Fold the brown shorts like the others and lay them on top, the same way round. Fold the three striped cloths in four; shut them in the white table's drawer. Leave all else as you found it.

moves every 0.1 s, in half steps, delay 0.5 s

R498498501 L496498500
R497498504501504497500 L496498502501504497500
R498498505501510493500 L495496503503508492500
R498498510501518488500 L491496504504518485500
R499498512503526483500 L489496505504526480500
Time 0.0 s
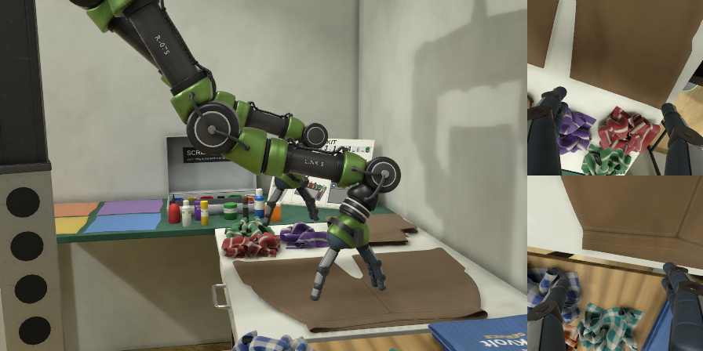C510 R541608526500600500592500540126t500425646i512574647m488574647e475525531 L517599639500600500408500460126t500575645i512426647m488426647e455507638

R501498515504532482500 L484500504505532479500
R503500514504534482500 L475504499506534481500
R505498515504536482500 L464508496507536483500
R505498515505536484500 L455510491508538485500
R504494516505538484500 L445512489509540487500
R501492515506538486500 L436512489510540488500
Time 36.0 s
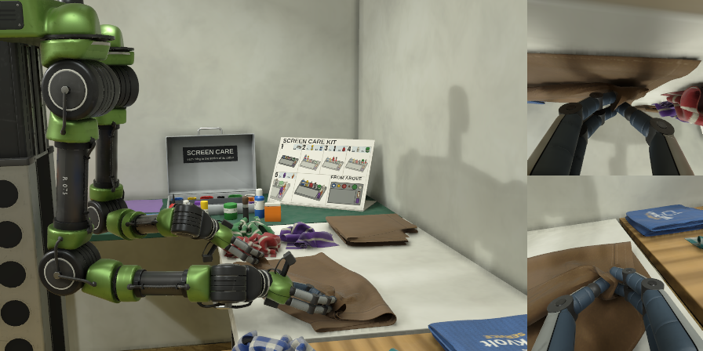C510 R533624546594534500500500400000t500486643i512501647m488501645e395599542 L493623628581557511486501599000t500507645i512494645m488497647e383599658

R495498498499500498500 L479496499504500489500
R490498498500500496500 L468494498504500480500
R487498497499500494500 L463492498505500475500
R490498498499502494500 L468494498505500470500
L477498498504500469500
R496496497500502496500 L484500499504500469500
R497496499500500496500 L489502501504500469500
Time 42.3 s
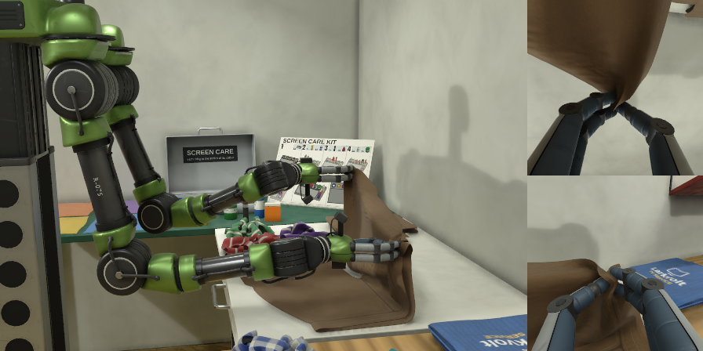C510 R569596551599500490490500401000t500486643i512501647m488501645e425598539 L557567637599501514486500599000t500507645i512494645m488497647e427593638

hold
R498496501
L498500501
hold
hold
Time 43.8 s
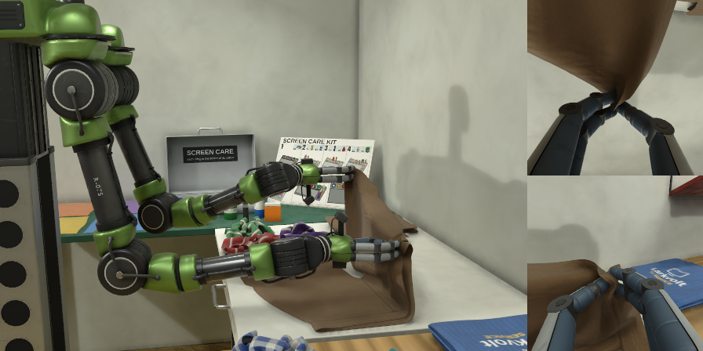C510 R569596551599500489489500401000t500486643i512501647m488501645e425598539 L557568637599500514486500599000t500507645i512494645m488497647e426594638

R469524496 L445548494
R470524497502500504500 L447546493498502505500
R470524497502500504500 L447548493499502507500
R470524497500500504500 L446548496499500507500
R467524496500500504500 L446548496499500507500
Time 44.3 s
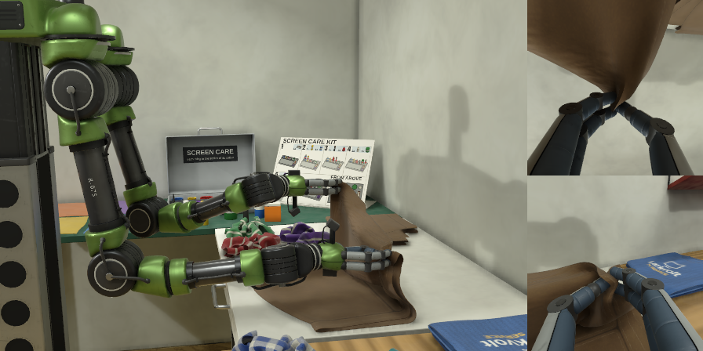C510 R564601550599503490490500401000t500486643i512501647m488501645e420599539 L547577636599505514486500599000t500507645i512494645m488497647e417597640

R467524496500498504500 L445546494
R469522496501498506500 L445546494499500507500
R469522496501498506500 L445546494498500510500
R469522496502498508500 L447546493498500514500
R469524496501498511500 L447546493498500519500
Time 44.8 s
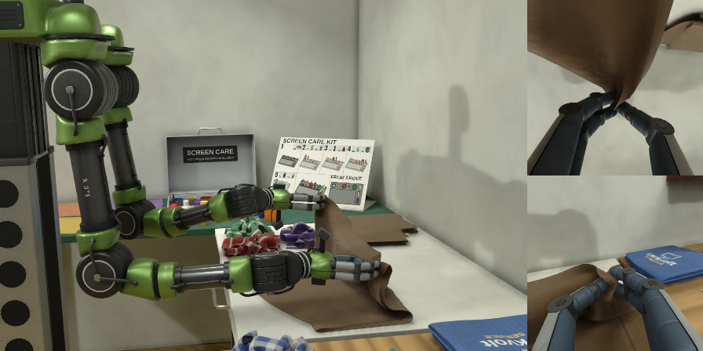C510 R557607549599507491491500400000t500486643i512501647m488501645e414600539 L536587634599510513486500599000t500507645i512494645m488497647e406599643

R469522496501496511500 L445546494498500523500
R469520496499496512500 L445544494496500524500
R467522496500496513500 L445544494496500524500
R467520496500496513500 L447544493496500524500
R469520496502496513500 L445544494497500526500
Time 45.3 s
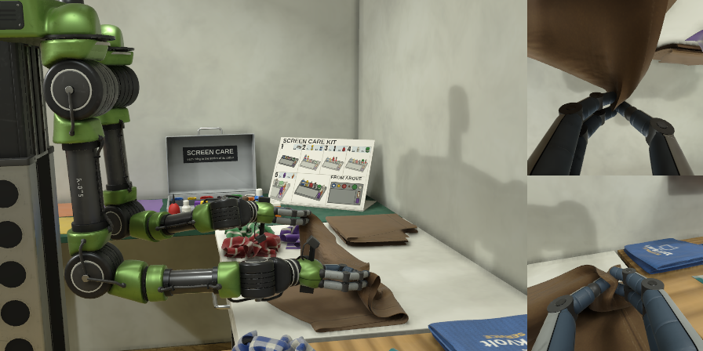C510 R551612549599511492492500400000t500486643i512501647m488501645e408600539 L525597633598516513486500599000t500507645i512494645m488497647e397600647

R469520496502496513500 L445544494497500526500
R469520496502496513500 L445542494497500526500
R469520496499496512500 L445542494496500524500
R467520496499496512500 L445542494496500524500
R469520496501496511500 L445542494496500524500
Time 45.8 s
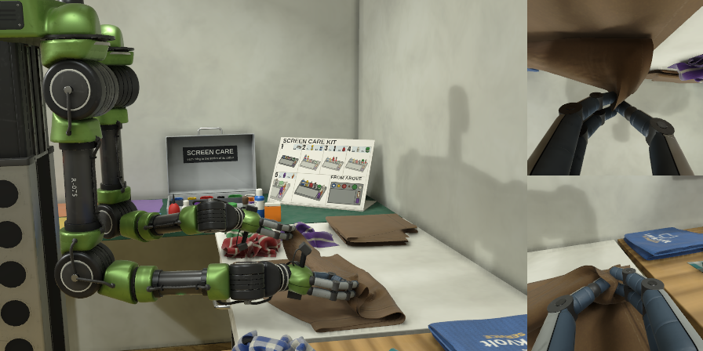C510 R545617548598520495495499400000t500486643i512501647m488501645e403600540 L514608631594532513486500599000t500507645i512494645m488497647e391600651

R471516496501496511500 L454538494496500522500
R478512496500496509500 L463530494497500517500
R486506498 L477518498499500512500
L487508500
R496500500
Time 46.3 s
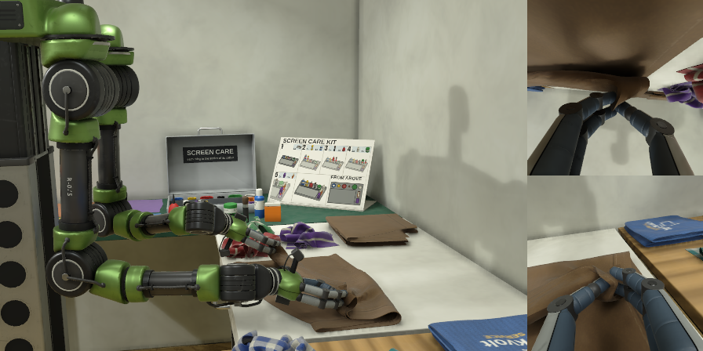C510 R538622547596528497497499400000t500486643i512501647m488501645e399599541 L503617630586549512486500599000t500507645i512494645m488497647e387599654

hold
hold
hold
Rt500527485i500475485m500480488 Lt500470481i500521489m500527484
Rt500514493i500492493m500495495 Lt500486491i500506496m500510493
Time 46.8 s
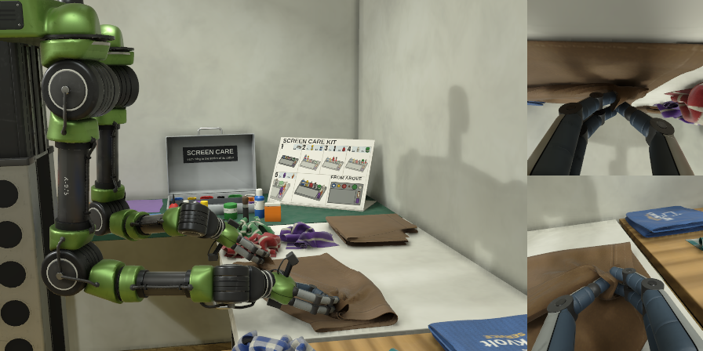C510 R534624546594534500500500400000t500486643i512501647m488501645e397599541 L496623629581558511486500599000t500507645i512494645m488496647e385599656

Rt500488501i500522500m500523501 Lt500516501i500481502m500481500
Rt500471502i500535501m500535502 Lt500535501i500468502m500463500
Rt500466503i500541500m500535502 Lt500538502i500467502m500462500
Rt500477501i500528499m500527500 Lt500526500i500476500
Rt500491500i500513499 Lt500510499m500488499
Rt500499500m500507500 Li500495499m500496499
Rm500502500
hold
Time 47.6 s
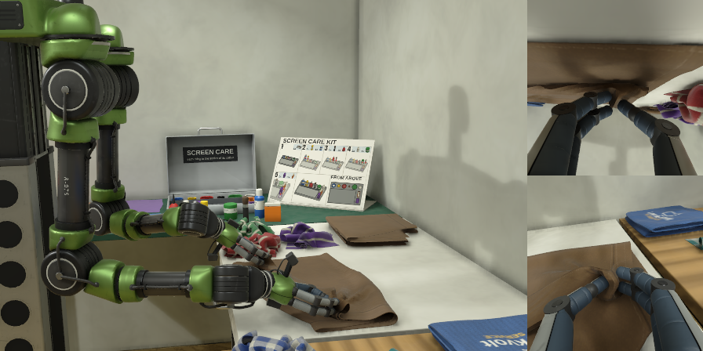C510 R534625546594534500500500400023t500477644i512517647m488517646e397599541 L496623629580559511486500599021t500519645i512481647m488483647e385599656

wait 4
L496500500
R492498497501500502500 L491498500
R485496496 L483498502
R476492492501500502500 L474496502
R469490491502500504500 L467494501
R464488491500500504500 L464492500
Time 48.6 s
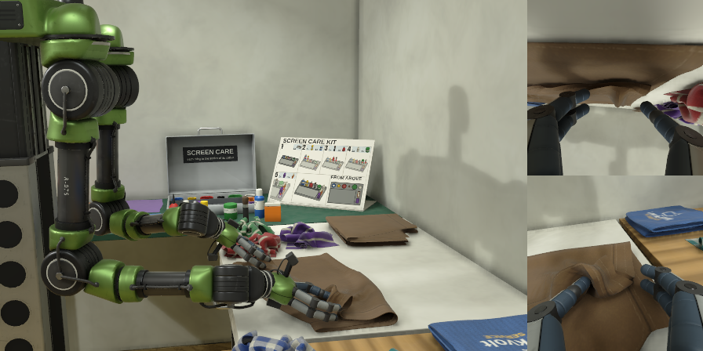C510 R534625546594534500500500400070t500456646i512543647m488543647e397599541 L496623629580559511486500599070t500544645i512457647m488457646e385599656

R464488491500500504500 L464492500
R465486493501500506500 L466488499
R465486493502500508500 L466488499498500501500
R466484495501498511500 L467486496499500503500
R466482495499498512500 L469484496
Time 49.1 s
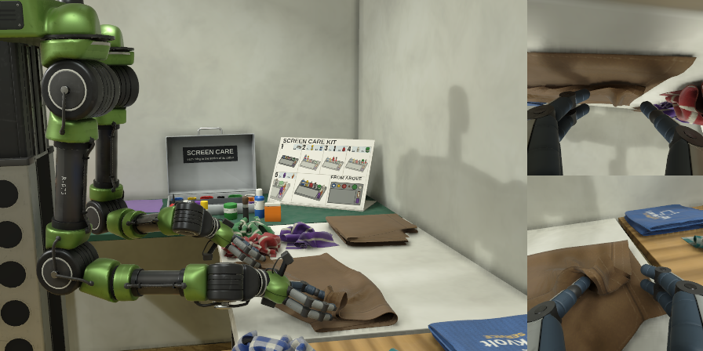C510 R530624545593535500500500400070t500456646i512543647m488543647e394599542 L492623629580559511486500599070t500544645i512457647m488457646e383599658

R467482496499498512500 L471482496500500504500
R469480496499498512500 L471478496500500504500
R469478496500498513500 L474476497498500505500
R469476496500498513500 L473474496
R471476496500498513500 L474472497499500503500
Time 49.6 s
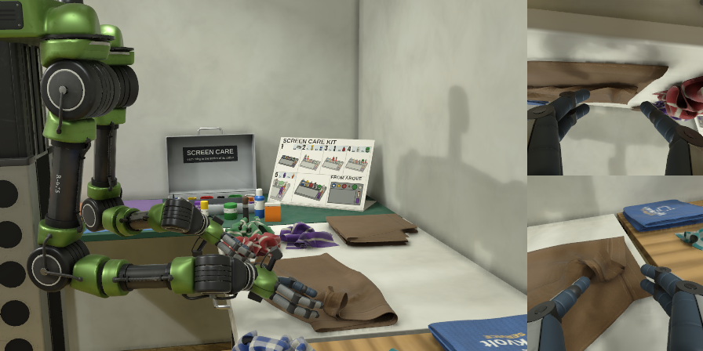C510 R523621543591541501501501400070t500456646i512543647m488543647e389597544 L485621628580559511486500599070t500544645i512457647m488457646e380598662

R471476496500498513500 L476472496500500504500
R473474496499498512500 L477470498
R473474496499498512500 L480470496500500504500
R478478496500498509500 L484472499
R483482497500498509500 L488478499
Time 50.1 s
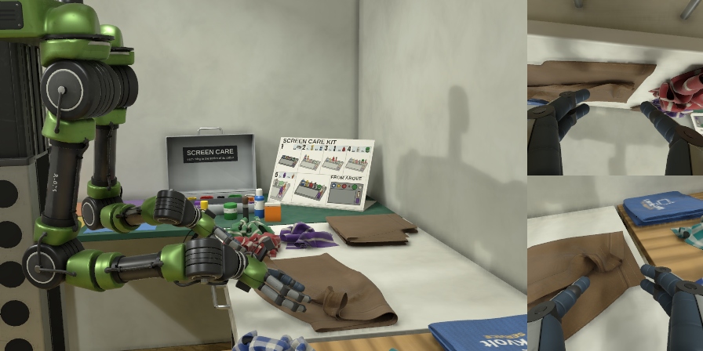C510 R517617543587549502502500400070t500456646i512543647m488543647e386597545 L480616627578562510486500599070t500544645i512457647m488457646e379597664

L491486500
hold
R497498499
hold
hold
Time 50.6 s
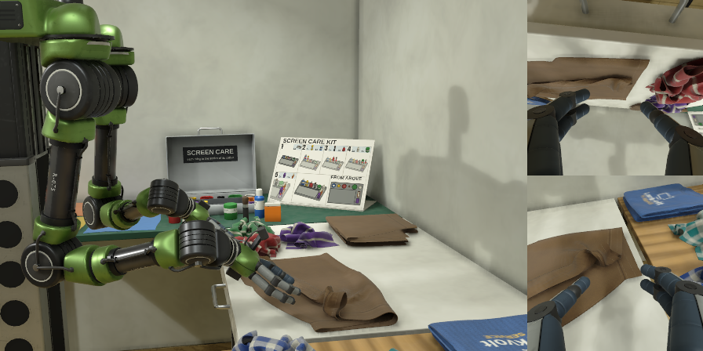C510 R512612542583556503503500400070t500456646i512543647m488543647e385596547 L475610627576564510487500599070t500544645i512457647m488457646e379597665

hold
R498494501 L500496500
R498484501e498486501 L500484500e501486497
R500468500e498468501 L500468500e501470497
R500452500e500452500 L497452499e501454497
R500438500e502448499 L497438499e503448496
R498436501e502446499 L497436499e503448496
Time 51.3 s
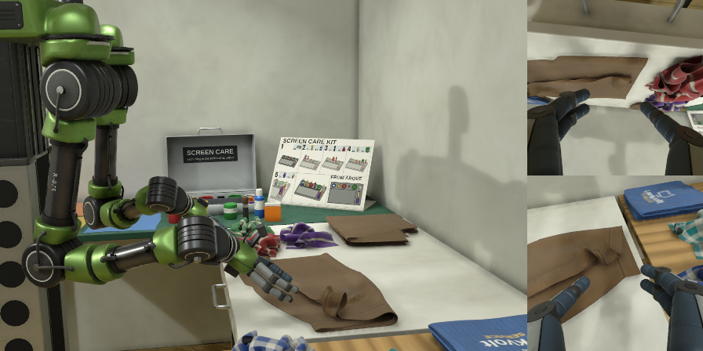C510 R511612541582558503504500400070t500456646i512543647m488543647e385596547 L475609627576564510486500599070t500544645i512457647m488457646e379597665

R498440501e500446500 L498440501e503448496
R498444501e498446501 L498446501e501448497
R500446500e498446501 L498446501e501448497
R499446498e498446501 L500448500e501446497
R499446498e500446500 L500446500e501446497
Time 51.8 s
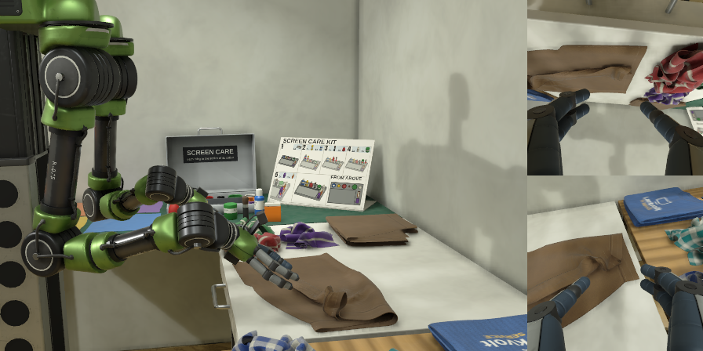C510 R511603542582558503504500400070t500456646i512543647m488543647e385590547 L475601627576564510486500599070t500544645i512457647m488457646e380591665

R497446499e498446501 L500446500e501446497
R498446501e498446501 L498446501e502446499
R498446501e498446501 L498446501e500446500
R498452501e497446499 L498452501e498446501
R498462501e496450500 L497464499e499450503
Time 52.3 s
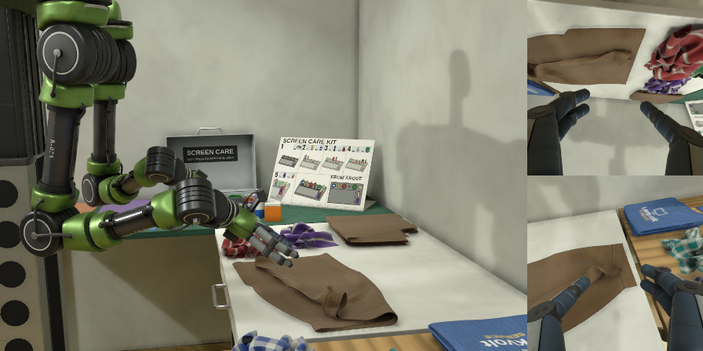C510 R511591542582558503504500400070t500456646i512543647m488543647e386579547 L475589627576564510486500599070t500544645i512457647m488457646e380580665

Re496466502 L497480499e498466501
hold
hold
hold
R512500505500500504500t500496500i500504500m500505500 L513502500497498504500t500504500i500496500m500496500
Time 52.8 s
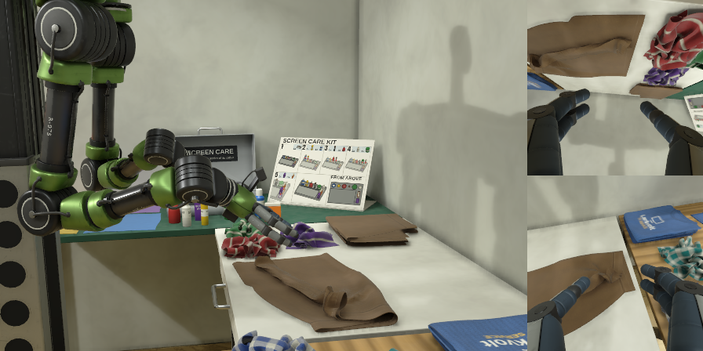C510 R511581542582558503504500400070t500456646i512543647m488543647e385568547 L475578627576564510486500599070t500544645i512457647m488457646e380569665

R526504512498498510500t500487500i500513500m500513500 L530508498496496506500t500512500i500487500m500488500
R545508522496496515500t500479500i500520500m500521500 L552516496494494510500t500520500i500479500m500480500
R557514530496494520500t500479500i500521500m500521500 L566524494493492513500t500521500i500479500m500480500
R565518532496494524500 L574528492492490515500m500486500
R565522532497494526500 L577532493490490516500
R564526533496494527500 L575536494490490516500
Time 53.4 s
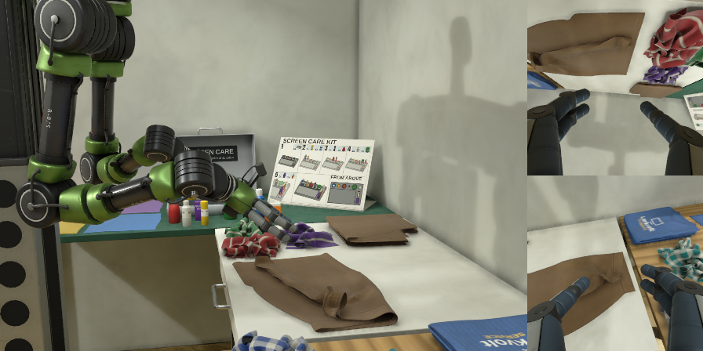C510 R511579542581558503504500400071t500455646i512544647m488544647e385564546 L475577627576564510486500599072t500545645i512457647m488456646e380565665

R561530532496494527500 L573540495490490516500
R561534532496492527500 L569542495491490518500
R558538531496492529500 L566544494489490519500
R555542529495492530500 L563548496489490519500
R550544529496492531500 L558550496489488519500
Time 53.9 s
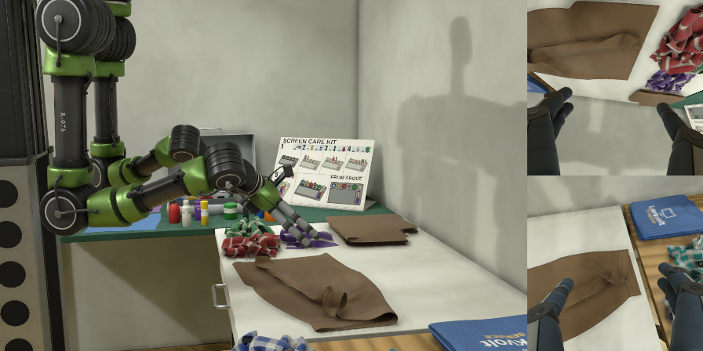C510 R522583547572569504507499400120t500431646i512568647m488568647e401567541 L488582626569572511480504598119t500569645i512433647m488433647e389567653

R546548524495492530500 L552552496489488519500
R540550522495492530500 L546554497489488519500
R536554518495494530500 L539556498489488519500
R530554516495494530500 L533558499489488519500
R525556514495494530500 L528558497489490519500
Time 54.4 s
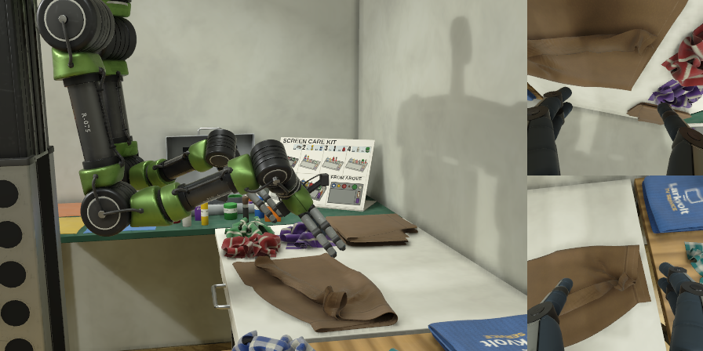C510 R535591554557582505513497401121t500431646i512568647m488568647e422566539 L503592624558581510472508596120t500569645i512432647m488432647e403567644

R519558511496492531500 L521558498489490519500
R513562509496492529500 L515560499489490519500
R507564505496494527500 L509564500492488520500
R502570504496496522500 L504568500497488521500
R501572502497498517500 L502568499502490521500
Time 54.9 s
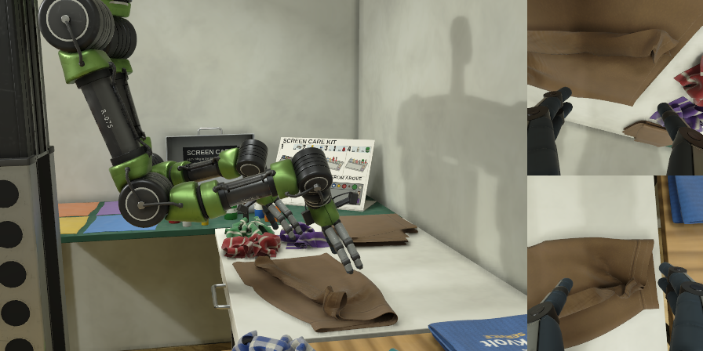C510 R544603558537593504518497402121t500431646i512568647m488568647e440562539 L513604623545589509463510592120t500569645i512432647m488432647e416564638

R498566501497500513500 L500560500504492518500
R498554501498500510500 L498548501505494515500
R498534501 L496530502503496510500
R497514499
R493502499 L491504500
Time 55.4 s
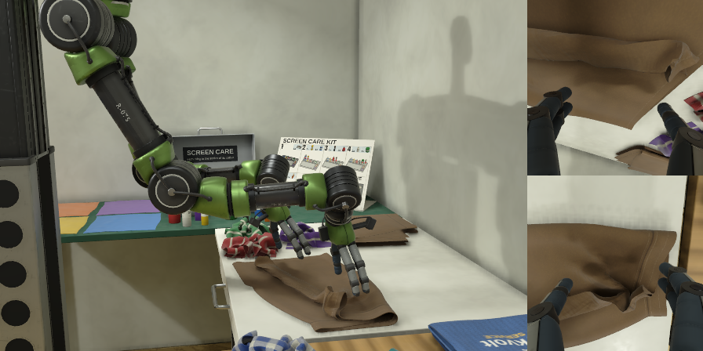C510 R546617560517599502523498403121t500431646i512568647m488568647e454556540 L516618623532595506454510588120t500569645i512432647m488432647e426561636

R486498498t500504501i500497501m500497501 L487498500501500497500
R478498496t500509502i500494502m500494502 L479498497
R472498494501498497500t500510502i500492502m500492502 L471498496
R469498491 L467498496501502497500
R467500492t500502500i500498500m500497500 L467498496502502495500
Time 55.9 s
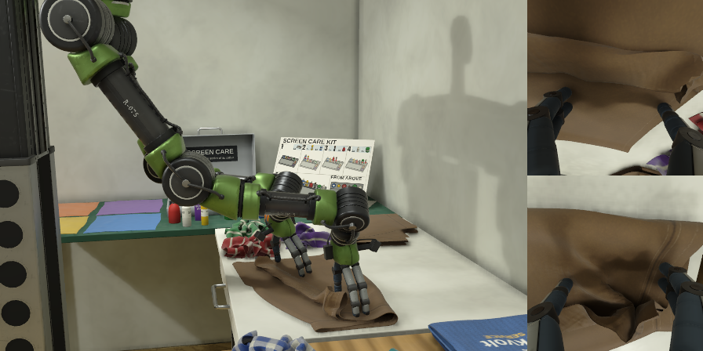C510 R546627560510599501524499403121t500431646i512568647m488568647e460552540 L516627623521597510449502586120t500569645i512432647m488432647e433557633

R469500491t500499499m500500499 L465500497
R467500492500498500500t500497499i500502499 L467498496502502495500
R467500492t500497499m500502499 L467500496
R467500492500498500500 L467498496503502496500
R469498491t500498499i500501499 L467500496
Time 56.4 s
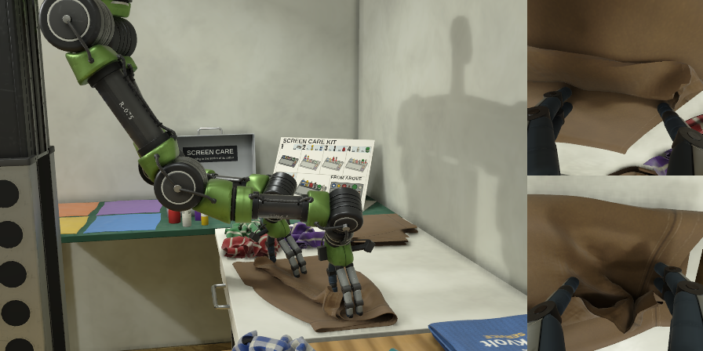C510 R543627559511599501524498403107t500439648i512563649m488563648e456555540 L513627623522597510449503586120t500569645i512432647m488432647e429559634

R469498491500498500500t500498499i500501499 L467498496502500495500
R469500491 L467500496
R470500493 L467498496500502496500
R472500494499498498500 L470500497501502497500
R477500494 L477500498
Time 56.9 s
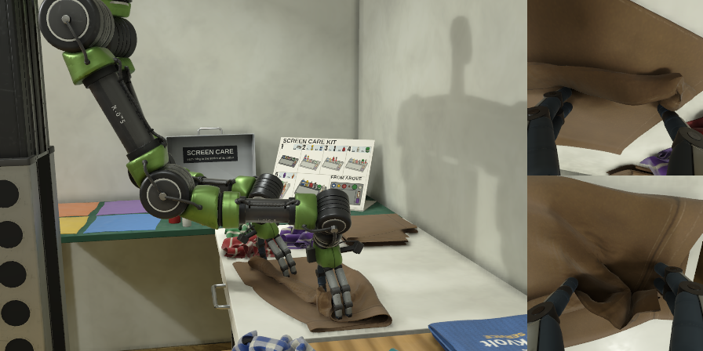C510 R537627557511599501526498403108t500438647i512562648m488562648e449558539 L506627622526596511451503587120t500569645i512432647m488432647e422562636

R485498496 L484500499
hold
hold
hold
hold
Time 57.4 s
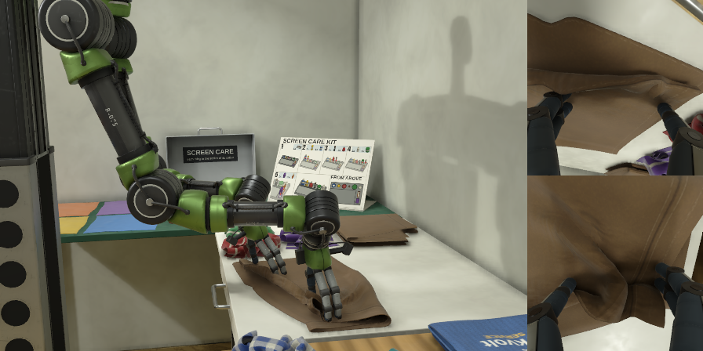C510 R530627555512599502527498404111t500435646i512564647m488563647e443561539 L499627621529595512452504588120t500569645i512432647m488432647e415564638

L498498501
R497498499 L496498500501500497500
R495500494502498499500 L491498500
R489500487502494499500 L484500499502502495500
R484500481500492500500 L477500498502502495500
R480500479500490500500 L472500498504504494500
R478500478500490500500 L470498497503504492500
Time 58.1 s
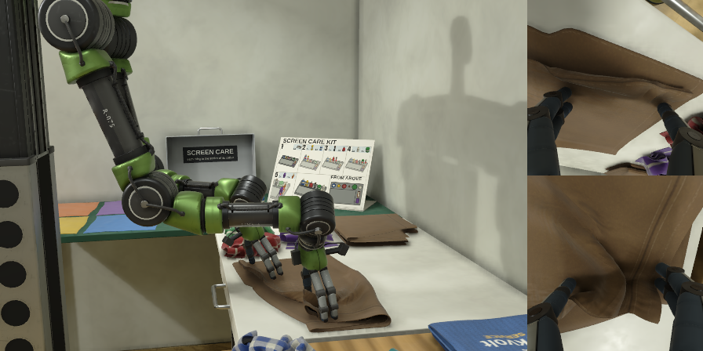C510 R529627554512599501527498404111t500435646i512564647m488563647e441562539 L497627620529595512452503588120t500569645i512432647m488432647e414565638

R476500479501488502500 L470498497503504492500
R473498482501488502500 L468500498503504492500
R472498485500486500500 L468500498504504494500
R469498487500486500500 L468500498504504494500
R468500489499486498500 L470500497502502495500
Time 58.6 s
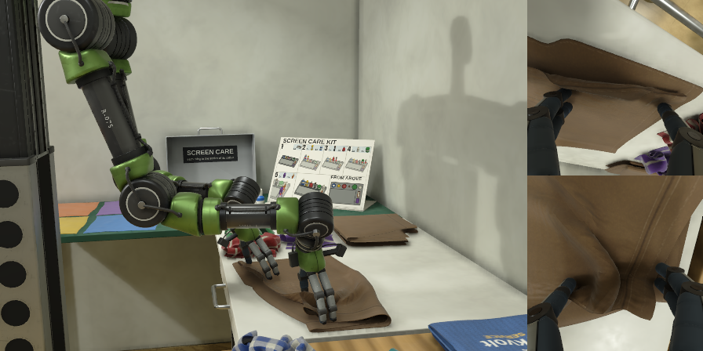C510 R527628551512599502531498405111t500435646i512564647m488563647e439562538 L495627620532594513453504588120t500569645i512432647m488432647e410565640

R467498492499488498500 L471500496502502495500
R468500494500488500500 L472500498502502495500
R468498494500488500500 L473498500
R470498495500490500500 L477498498501502497500
R473498496500492500500 L481500498501502497500
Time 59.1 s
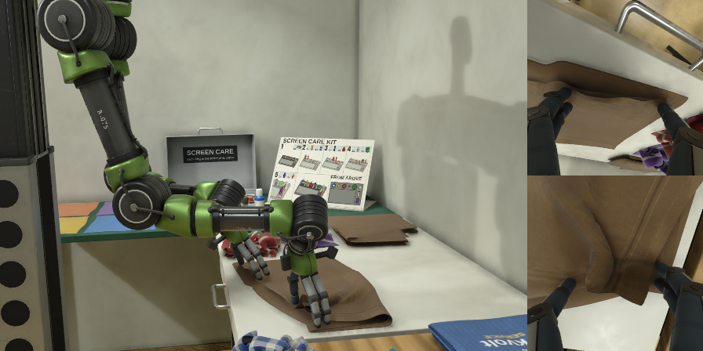C510 R521628548512599504540499408111t500435646i512564647m488563647e436563537 L488627619537592514456504590120t500569645i512432647m488432647e403567643

R481498498500494500500 L486500498
hold
Rt500496500i500504500m500505500
hold
hold
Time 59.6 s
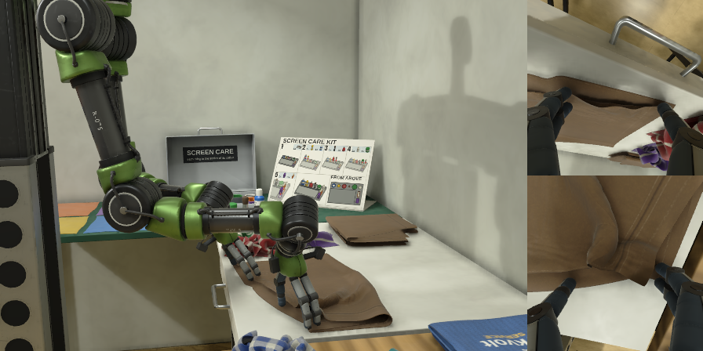C510 R515628546512599505548499412111t500435646i512564647m488563647e431565537 L483627619540590515457504590120t500569645i512432647m488432647e399567645

hold
R494484501499502498500t500504500i500497500m500497500 L498484501498504496500t500496500i500504500m500504500
R489468501499506494500t500512500i500489500m500490500 L501468502496506493500t500488500i500511500m500512500
R480448501498510492500m500490500 L505448502492510488500t500488500i500511500
R470436504497514490500t500511499i500490499m500490499 L514438502491514487500t500489500i500511500m500511500
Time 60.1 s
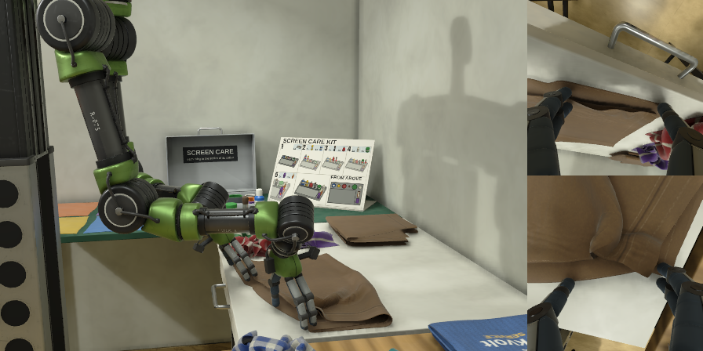C510 R513628546512599505550499413118t500432646i512567647m488567647e430565537 L482627619541590515458504591120t500569645i512432647m488432647e398567646

R454442512497516495500t500511499i500489499m500490499 L532442497494516492500t500489500i500511500m500511500
R443454520500518500500t500512500i500489500m500490500 L552456492499516503500t500488500i500511500m500512500
R436470528500518504500t500513500i500488500m500489500 L568470484501514511500t500488500i500511500m500511500
R434478533501518506500t500506500i500488500m500488500 L577480479503512514500t500489500i500511500m500511500
R435486539501516506500t500505500i500495500m500490500 L580484476504510512500t500492500i500506500m500506500
